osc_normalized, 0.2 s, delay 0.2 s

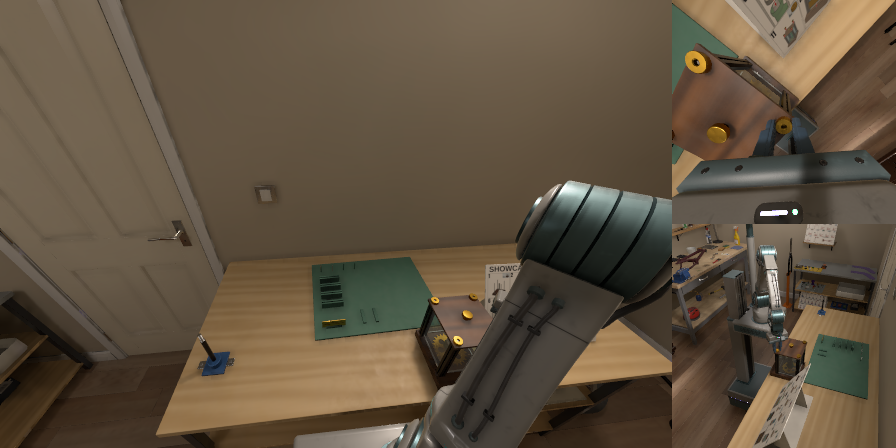R 314 -343 225, 0 0 -100, -70 -72 0, 23. Base. Camera 12 142 811, 83 -7 -55, -9 -100 0

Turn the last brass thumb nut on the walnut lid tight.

[0.000, 0.000, 0.000, 0.002, 0.001, -0.003, 0.39, 0.000, 0.000, 0.000]
